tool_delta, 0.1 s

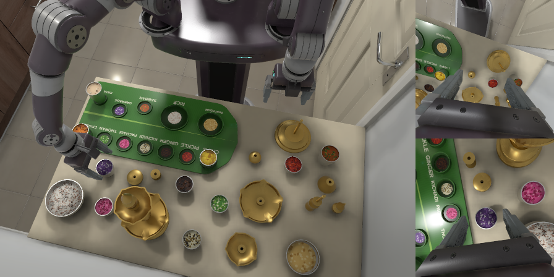R -342 938 323, 32 94 -8, -22 0 -98, 78. L 206 773 460, 0 100 0, 100 0 -9, 94. Base. Camera 1007, -1 92 40, 100 1 0

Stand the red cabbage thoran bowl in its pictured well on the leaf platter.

R495500512 L500500500 B500500500
